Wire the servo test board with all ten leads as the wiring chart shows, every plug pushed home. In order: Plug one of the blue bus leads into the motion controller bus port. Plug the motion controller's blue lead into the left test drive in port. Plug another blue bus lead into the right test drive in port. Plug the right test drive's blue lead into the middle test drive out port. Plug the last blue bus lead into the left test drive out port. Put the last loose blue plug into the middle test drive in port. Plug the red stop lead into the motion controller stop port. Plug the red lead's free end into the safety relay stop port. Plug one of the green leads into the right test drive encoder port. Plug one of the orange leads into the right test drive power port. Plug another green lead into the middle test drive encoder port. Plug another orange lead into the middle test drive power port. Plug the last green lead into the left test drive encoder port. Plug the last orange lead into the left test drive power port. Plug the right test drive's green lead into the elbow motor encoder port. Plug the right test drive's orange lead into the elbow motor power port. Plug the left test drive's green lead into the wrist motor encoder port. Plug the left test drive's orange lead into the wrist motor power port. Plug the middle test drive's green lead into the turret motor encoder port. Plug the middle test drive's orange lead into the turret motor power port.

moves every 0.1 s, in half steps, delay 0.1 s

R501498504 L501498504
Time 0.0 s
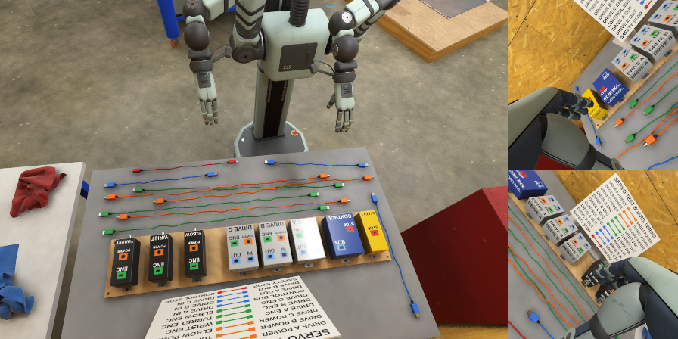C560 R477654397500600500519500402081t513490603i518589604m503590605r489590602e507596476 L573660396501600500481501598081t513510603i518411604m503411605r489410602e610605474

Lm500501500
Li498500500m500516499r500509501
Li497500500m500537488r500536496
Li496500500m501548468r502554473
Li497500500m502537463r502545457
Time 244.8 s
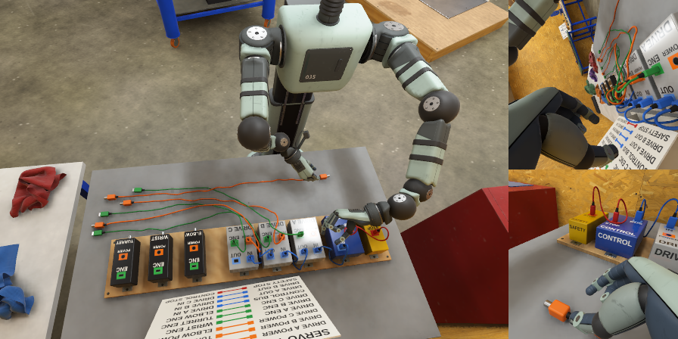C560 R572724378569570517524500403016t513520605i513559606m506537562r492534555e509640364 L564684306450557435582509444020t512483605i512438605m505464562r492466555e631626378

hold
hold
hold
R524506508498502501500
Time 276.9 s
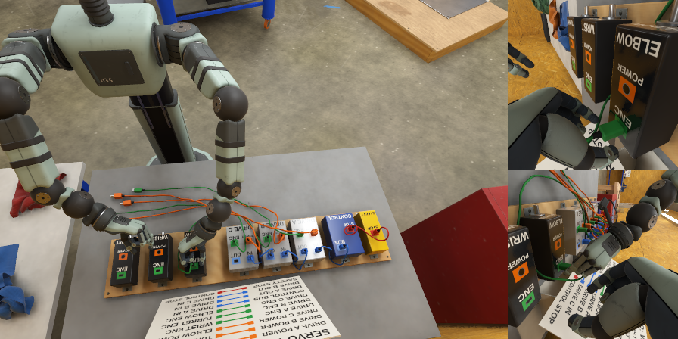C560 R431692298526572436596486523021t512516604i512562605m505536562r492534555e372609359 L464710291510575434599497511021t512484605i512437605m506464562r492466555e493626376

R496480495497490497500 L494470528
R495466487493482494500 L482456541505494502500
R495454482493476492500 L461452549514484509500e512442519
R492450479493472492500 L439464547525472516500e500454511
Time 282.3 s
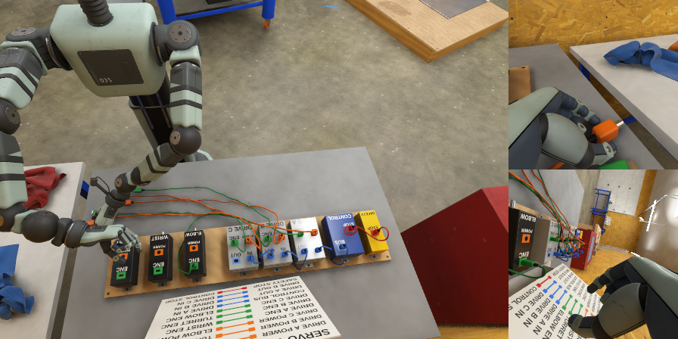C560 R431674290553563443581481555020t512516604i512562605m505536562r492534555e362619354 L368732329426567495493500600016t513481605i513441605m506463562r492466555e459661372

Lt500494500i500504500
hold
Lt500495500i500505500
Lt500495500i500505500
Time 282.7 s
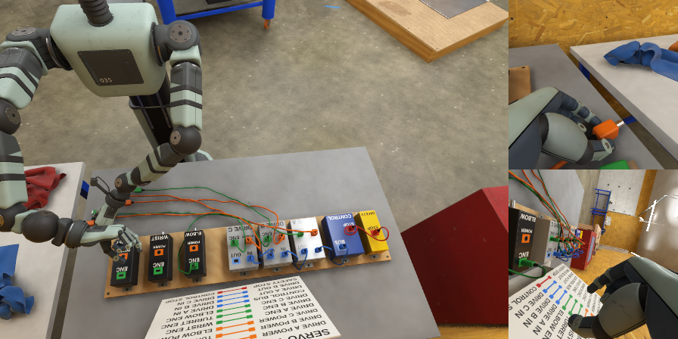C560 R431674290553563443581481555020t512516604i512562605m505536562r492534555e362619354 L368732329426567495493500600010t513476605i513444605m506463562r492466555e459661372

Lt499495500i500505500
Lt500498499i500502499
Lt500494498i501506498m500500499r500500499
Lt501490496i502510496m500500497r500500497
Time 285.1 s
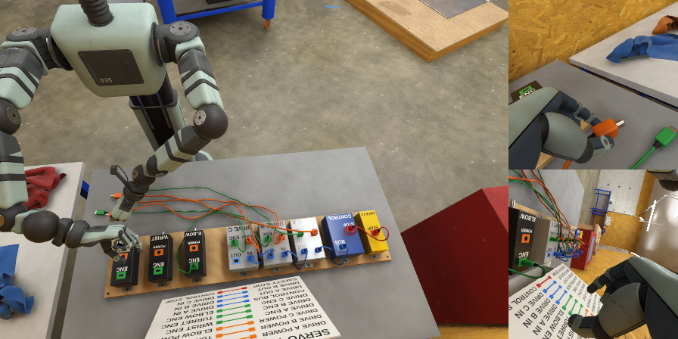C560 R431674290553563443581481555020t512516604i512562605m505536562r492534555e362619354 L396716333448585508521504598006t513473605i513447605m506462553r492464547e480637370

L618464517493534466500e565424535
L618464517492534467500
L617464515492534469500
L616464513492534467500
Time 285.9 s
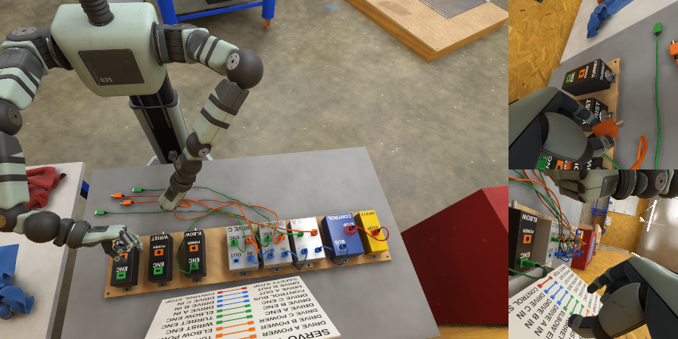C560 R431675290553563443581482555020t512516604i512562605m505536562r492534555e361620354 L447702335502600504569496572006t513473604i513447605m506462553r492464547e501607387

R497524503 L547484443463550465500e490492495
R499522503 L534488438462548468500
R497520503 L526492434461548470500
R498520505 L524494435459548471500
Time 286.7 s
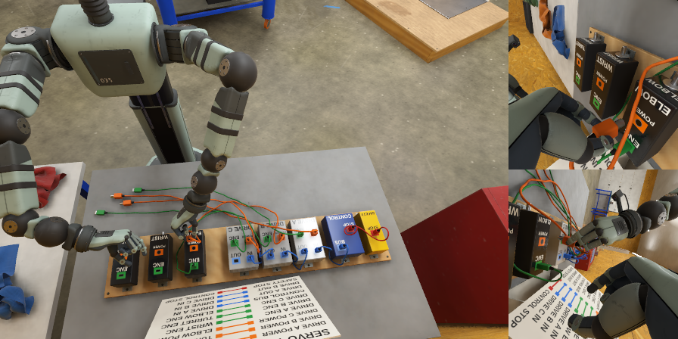C560 R431684290553563443581481555020t512516604i512562605m505536562r492534555e362628354 L462700307523578442597484517006t513473604i513447605m506462553r492464547e498607384

L500528494
hold
L499498503498500501500
R496496506
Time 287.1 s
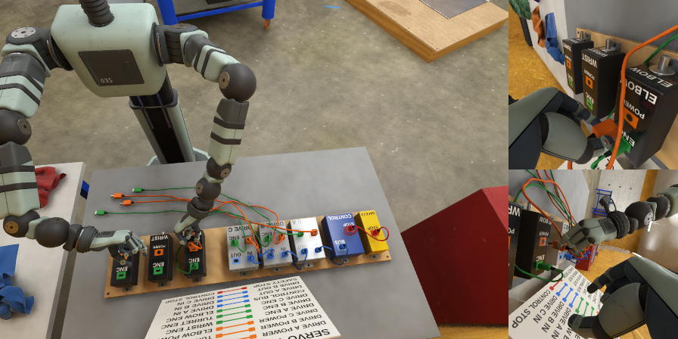C560 R431684290553563443581482555020t512516604i512562605m505536562r492534555e362628354 L462705305521573435598483512006t513473604i513447605m506462553r492464547e497612381

L499498503
L499498503
hold
L497498503
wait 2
Lt500491498
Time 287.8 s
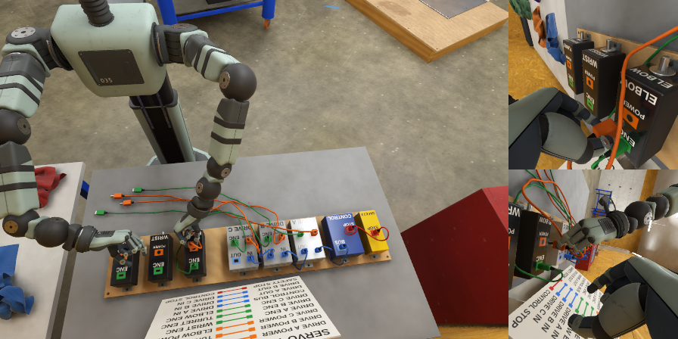C560 R431684290553563443581482555020t512516604i512562605m505536562r492534555e362628354 L462705305521573435598483512006t513473604i513447605m506462553r492464547e498613382

L498498501
hold
hold
hold
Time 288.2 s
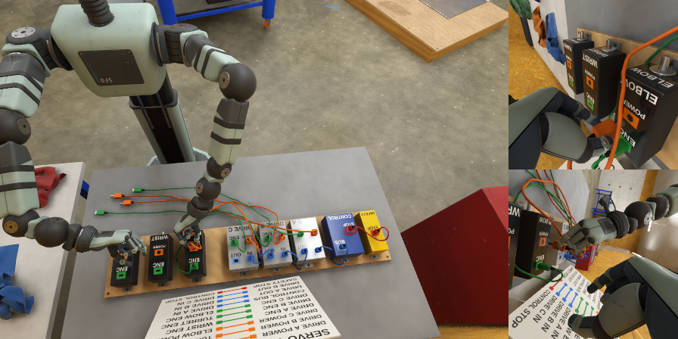C560 R431684290553563443581482555020t512516604i512562605m505536562r492534555e361628354 L462705305521573435598483512006t513473605i513447605m506462553r492464547e498613381

L497508503494500502500
L498516505491500504500
R498498505 L500514504
Lt501490497
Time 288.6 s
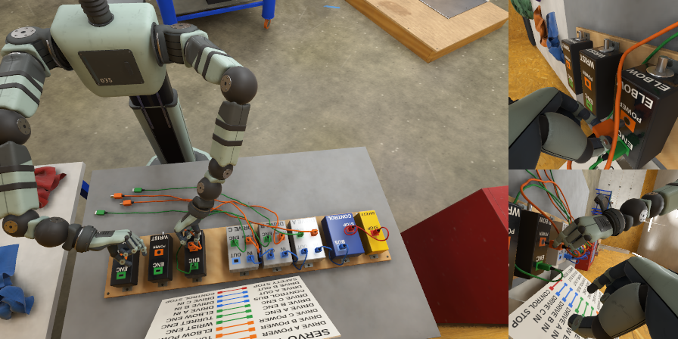C560 R431684290553563443581482555020t512516604i512562605m505536562r492534555e361628354 L462708305519571432598485512006t513473605i513447605m506462553r492464547e498615381

L499498503498500501500
hold
hold
Lt501488496i502512496
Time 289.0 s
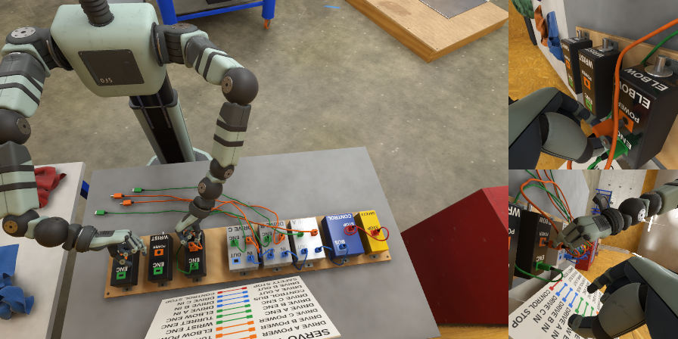C560 R431684290553563443581482555020t512516604i512562605m505536562r492534555e361628354 L462708305519571432598486512006t513473605i513447605m506462553r492464547e499616382

L499500503t501487496i502513496
L499504503
L499508503
L499510503
L499508503
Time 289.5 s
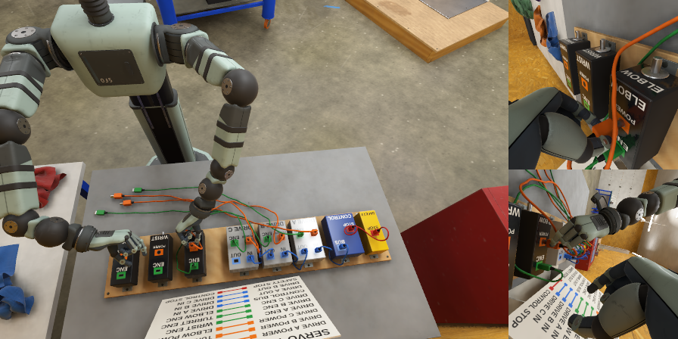C560 R431684290553563443581482555020t512516604i512562605m505536562r492534555e361628354 L462709305519571432598486512005t513472604i513447605m506462553r492464547e499617381

L499506503
hold
hold
L504510505t502484494i503517494
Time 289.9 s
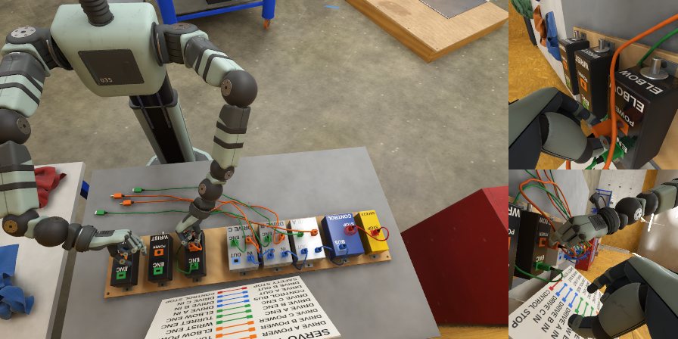C560 R431684290553563443581482555020t512516604i512562605m505536562r492534555e361628354 L462710305519570431598486512005t512472604i513447605m506462553r492464547e499618381

L508516505t504473487i505527487m500501501r500501501
L512520508t506465480i508535480
L514522508t506465480
L513520506502500499500r500499499
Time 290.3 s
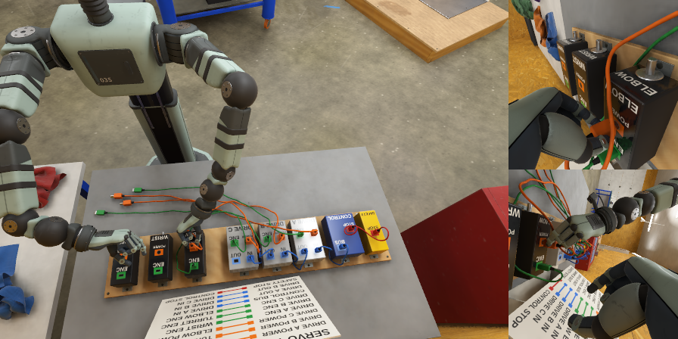C560 R431684290553562443581481555020t512516604i512562605m505536562r492534555e361628354 L463711306518570431598487512003t512470604i513446605m506463553r492465548e499619381

Li508536479m500499499
L513516506
hold
hold
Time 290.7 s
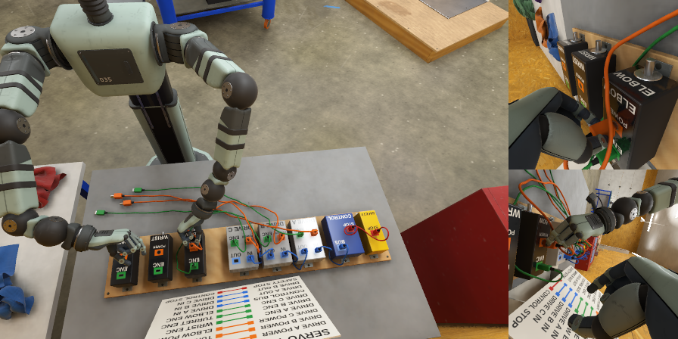C560 R430684291553562443581481555020t512516604i512562605m505536562r492534555e361628354 L463712306517570431599487512003t511470603i513446605m506462553r492463547e499620381

hold
L515516505
L517522506
L520526507
L523530508
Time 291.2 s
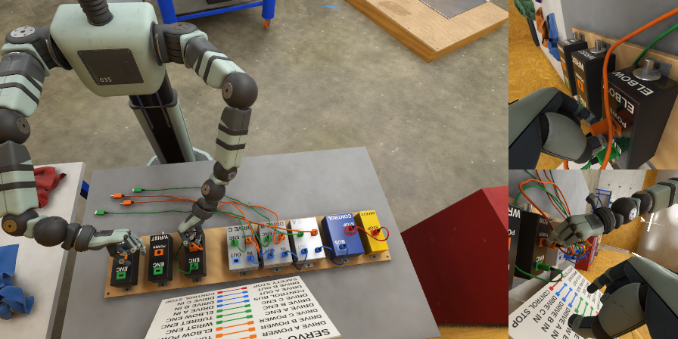C560 R430684291553562443581481555020t512516604i512562605m505536562r492534555e361628354 L463712306517570430599488512003t511469603i512445605m506462553r492463547e499620381

L524534508
L526534507
L525534510
L524534508
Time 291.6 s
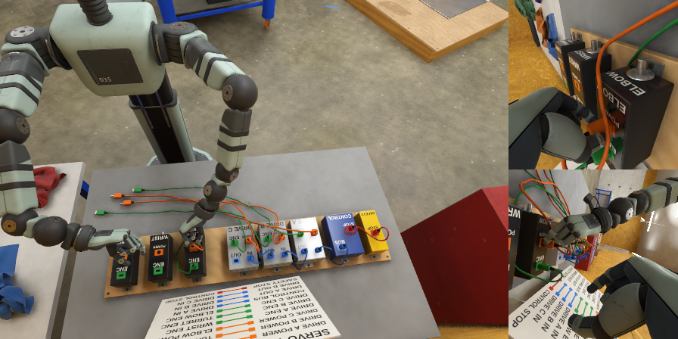C560 R430684291553562443581481555020t512516604i512562605m505536562r492534555e361628354 L464714306516569430599488511001t509465602i512441606m506462553r492463547e500622381

hold
hold
L520530507t508473484i509543478
L518528508
L511518506t507483491i506534486m500501502r500501502e503508501
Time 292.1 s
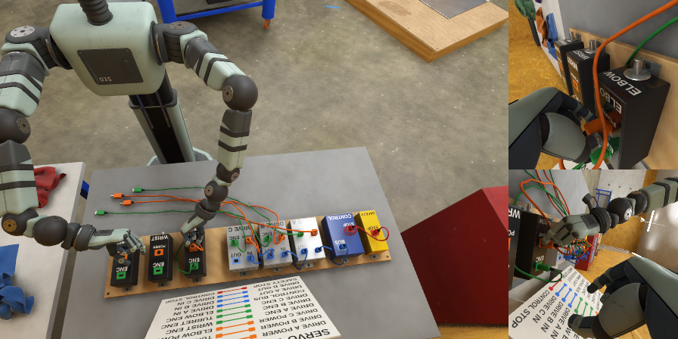C560 R430684291553562443581481555020t512516604i512562605m505536562r492534555e361629354 L464714306516569430599489512001t508464601i512440606m506462553r492463547e500623381

L503508503t506503500i503515496m499502506r500502505e497498499
L496500501t504517503i501500499m499501506r500501506
L493494503t504519503i501497500m500501507r500502506
L493490503t502518502i500495500m500500504r500501504
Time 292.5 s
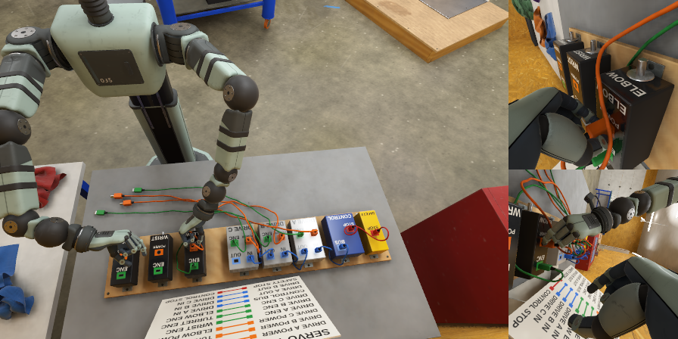C560 R431684290553563443581481555020t512516604i512562605m505536562r492534555e361629354 L463714305518571432598487512008t512473603i513441605m505464558r492465552e500622381

L493486503t501508501m500500504r500501503
L494490502t500502500i500499500
L494496502t500499500
R497500503
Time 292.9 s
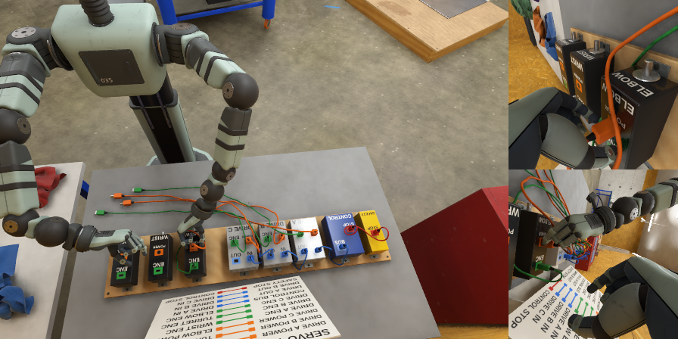C560 R431684290553563443581482556020t512516604i512562605m505536562r492534555e362628354 L463712306518571432598486512022t513485604i513437605m505464562r492466556e499620381

hold
hold
hold
L493478520
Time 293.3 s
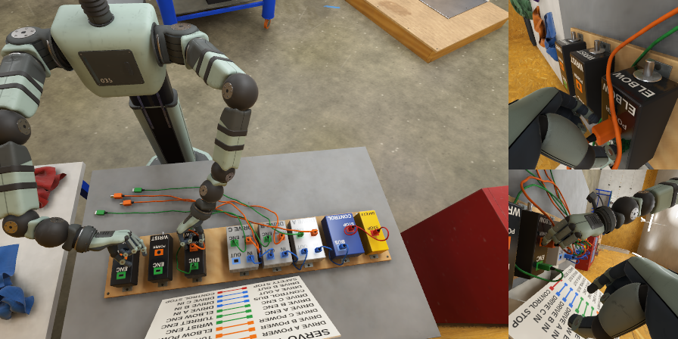C560 R431684290553563443581481555020t512516604i512562605m505536562r492534555e361628354 L462712305518571432598486512021t513484604i513437605m505464563r492466556e499620381

L485460540501498502500
L473454553509488507500
L463462559522478513500
L452474555533468519500
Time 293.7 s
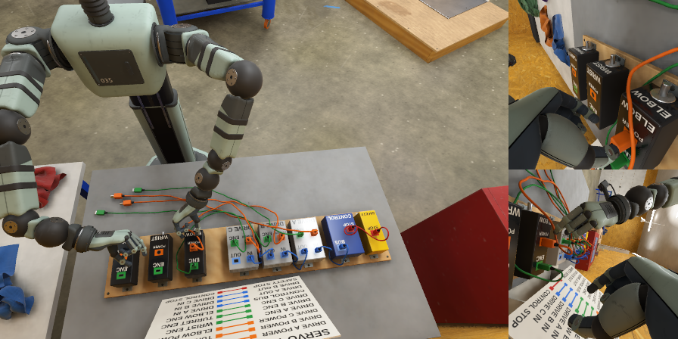C560 R431684290553563443581482555020t512516604i512562605m505536562r492534555e361628354 L459705314520574436598489517021t513484604i513437605m505464563r492466556e501613384

L448488550539458524500t500498500i500501500
L447496546542454525500t500499500e484488491
L447496546542456527500t500489498i501510498m500500499r500500499
L448498548541456529500t499499500i499501500m500499500r499500500
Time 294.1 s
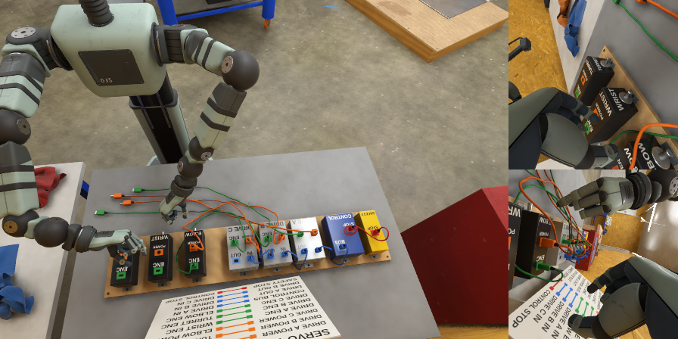C560 R431684290553563443581481555020t512516604i512562605m505536562r492534555e361628354 L448703325520592466590496544019t513483604i513438605m505464563r492466556e499607385

L448502550540454532500t500497500i500503500r499500500
L447508552538454532500t501485496i502514496m500500498r500500499
L447512552535454536500t500501500i500500501m500501500r501500500
L447516552530456540500i499496501m500500501
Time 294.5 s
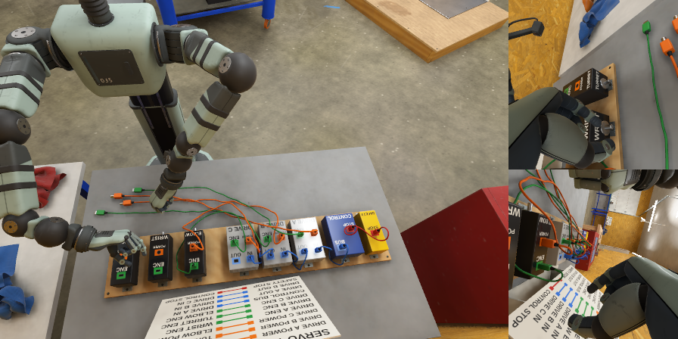C560 R431684290553563443581482555020t512516604i512562605m505536562r492534555e361628354 L437705337503600498571499570004t513473603i514449603m505463561r491466555e497607383

L447520557527456541500t499509502i498491502m500500501r500500501
L448526559523454543500
L448530559520454546500
L446534561518454547500
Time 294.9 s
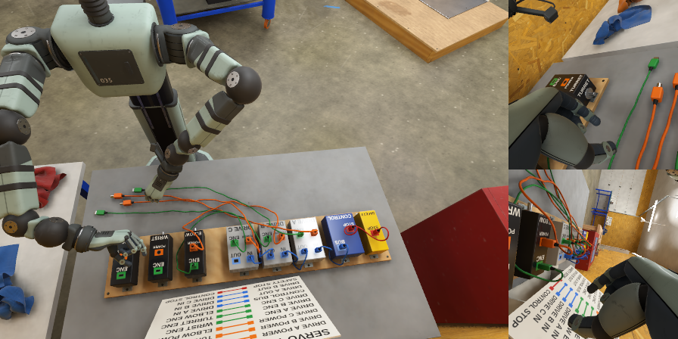C560 R431684290553563443581482555020t512516604i512562605m505536562r492534555e361628354 L425710349470595512543502590015t513480604i513441605m505463562r492466556e501616383

L448538561515456546500
L454544554513456544500
L463550544509458541500
L480554527504466533500
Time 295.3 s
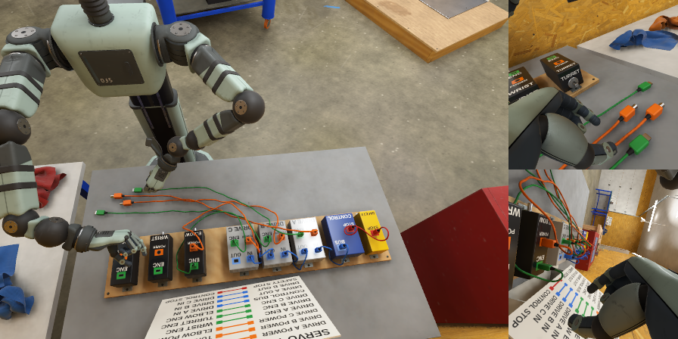C560 R431684290553563443581482555020t512516604i512562605m505536562r492534555e361628354 L413718361437578507511500599016t512480604i512441605m505464562r492466556e505639386

L494554513499476524500
L500534506497486514500e494556524
hold
hold
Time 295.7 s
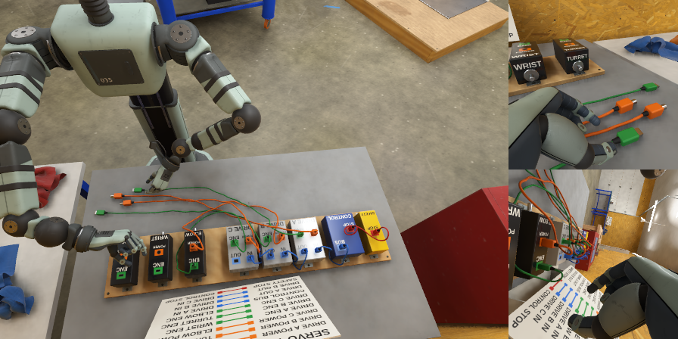C560 R431684290553563443581482555020t512516604i512562605m505536562r492534555e361628354 L411727363426567497496500600016t512480604i512441605m505464562r492466556e503658391

hold
L472510500
L450522498500502500500
L450530498
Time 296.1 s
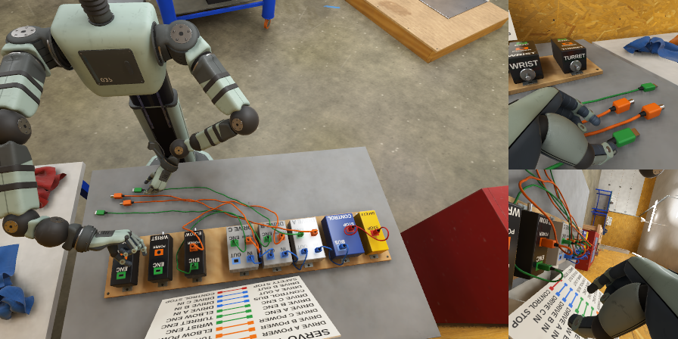C560 R431684290553563443581482555020t512516604i512562605m505536562r492534555e361628354 L408728363426567497496500600016t512480604i512441605m505464562r492466556e502660391

L466530500
L484520502
hold
hold
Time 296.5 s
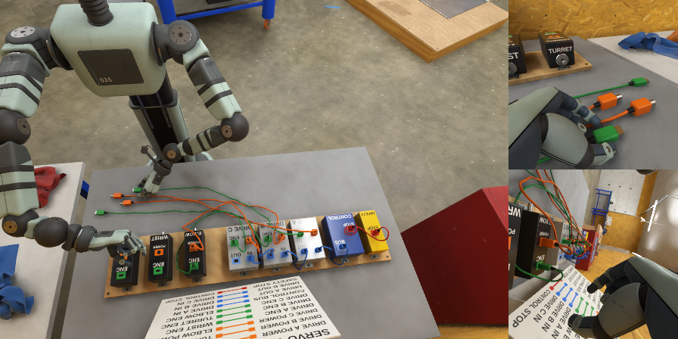C560 R431684290553563443581482555020t512516604i512562605m505536562r492534555e361628354 L402733362425566497496500600015t512480604i513442605m505464562r492466556e494665388

hold
Lt500498500i499501500
Lt500495500i500504500
Lt500495500
Lt500495500i500504500
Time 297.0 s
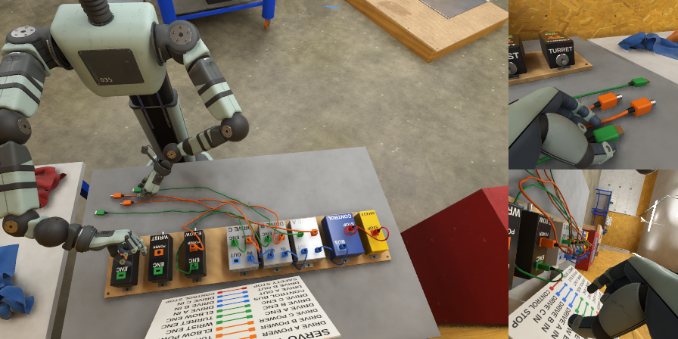C560 R431684290553563443581482555020t512516604i512562605m505536562r492534555e361628354 L402733362425566497496500600013t513479604i513442605m505464562r492466556e494665388

Lt500496500i500505500
Lt500496500i500505500
Lt500496500i500506500
Lt500496500i500507499
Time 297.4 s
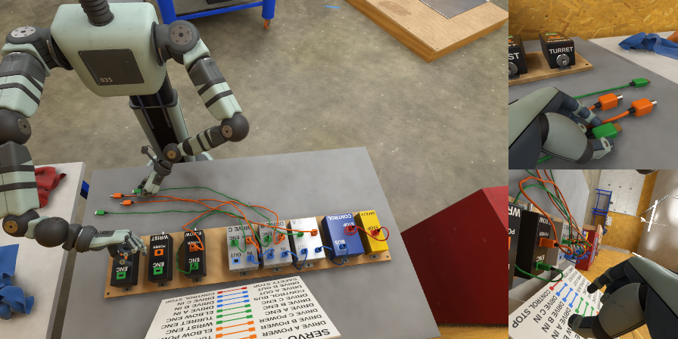C560 R431684290553563443581482555020t512516604i512562605m505536562r492534555e361628354 L402733362425566497496501600007t513474605i513444606m505464562r492466556e494665388

Lt500497499
Lt500492498i501510497m500500499r500500498
Lt501487496i502514496m500500497
Li502515495r500500497
Lt501487496m500500497
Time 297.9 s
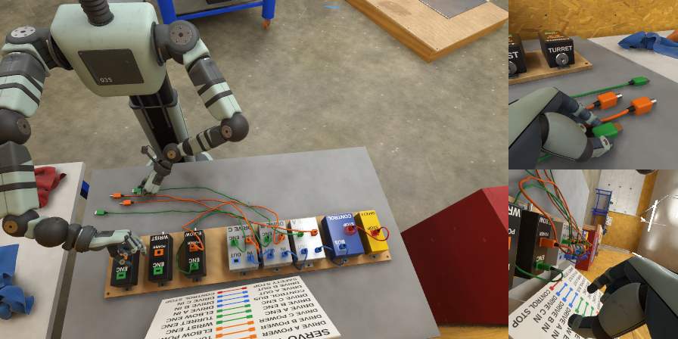C560 R431684290553563443581482555020t512516604i512562605m505536562r492534555e361628354 L402733362426567497496500600005t513473605i513447606m505463561r491466554e494665388

Lm500500497r500500498
Lr500500498
hold
Lm500500497r500500498
hold
Lr500500498
Lm500500498r500499498
hold
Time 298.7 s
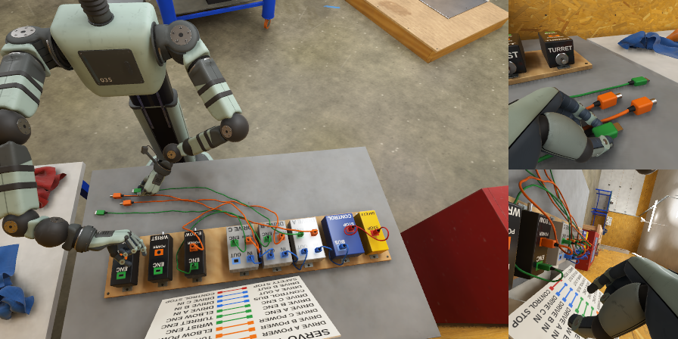C560 R431684290553563443581482555020t512516604i512562605m505536562r492534555e361628354 L402733362426567497496500600005t513473605i513447606m506463555r491466550e494665388

hold
Lm500499499r500499498
L504486505500504496500
L512458504501508491500
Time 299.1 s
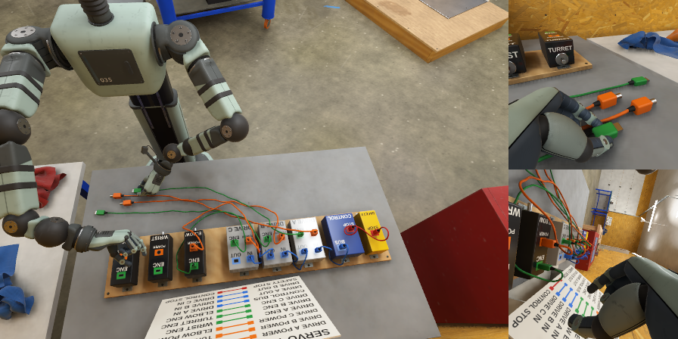C560 R431684290553563443581482555020t512516604i512562605m505536562r492534555e361628354 L402733362426567498497500600005t513473605i513447606m506463553r491465548e494665388

L523434500495518481500t501488496i502513496r500499499
L534430500490532468500e538394481
L539434502485542456500e530380482
L542436503484546453500e518370485
